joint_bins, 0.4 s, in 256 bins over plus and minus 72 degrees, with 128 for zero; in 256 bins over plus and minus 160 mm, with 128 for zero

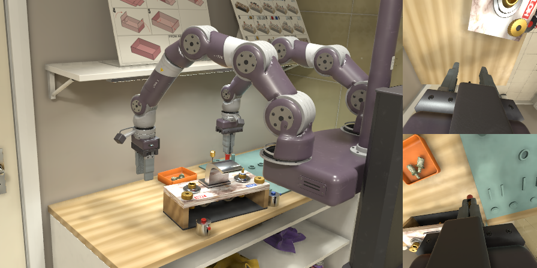R joints -9 53 20 66 0 42 19, 552 -108 143, 1 0 -100, -16 -99 0, 8. L joints 17 41 27 76 1 37 -117, 496 319 163, 0 -1 -100, -99 17 0, 50. Torso joints 860. Base. Camera -564 1045 686, 71 -64 -29, -66 -75 4

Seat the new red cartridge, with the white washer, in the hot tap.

111 121 129 133 128 130 146 13 130 124 129 132 128 126 125 136 128 128 128 128
